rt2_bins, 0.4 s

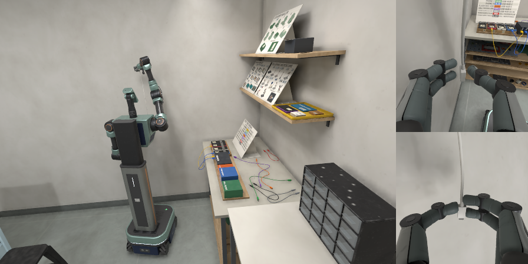R 449 52 1698, 72 61 -34, -65 76 0, 5, tips 0 -13 129, 12 9 131, -12 11 131. L 443 52 1037, 37 -85 -37, -92 -38 -5, 17, tips 0 18 146, 12 -16 146, -12 -17 146. Base. Camera -1553 -856 1800, 92 17 -35, 15 -99 -8

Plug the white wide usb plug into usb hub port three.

0 128 128 128 128 128 128 255 128 128 128 128 128 128 128 128 128 127 129 128 128 128 130 231 128 125 128 128 131 128 128 132 128 128 128 128
